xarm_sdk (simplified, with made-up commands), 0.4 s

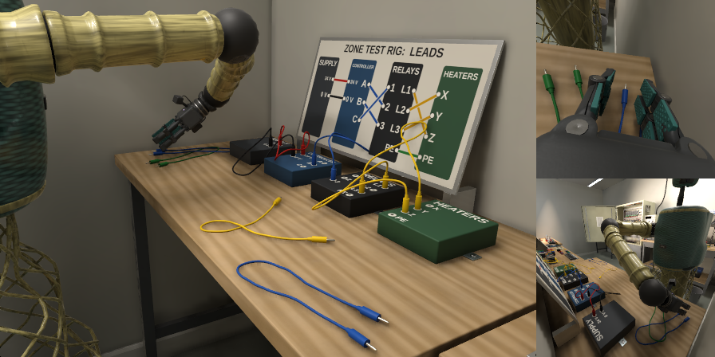R 523 310 902, -78 15 -61, 19 98 0, 44. Base. Camera 194 -1133 1230, 42 86 -30, 90 -44 0
arm.set_servo_cartesian([522.8, 310.1, 902.1, -180.0, -52.4, 169.0])
arm.set_gripper_position(337)
base.move(0.0, 0.0, 0.0)

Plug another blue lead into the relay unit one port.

arm.set_servo_cartesian([519.6, 317.0, 888.6, -179.9, -52.0, 175.3])
arm.set_gripper_position(163)
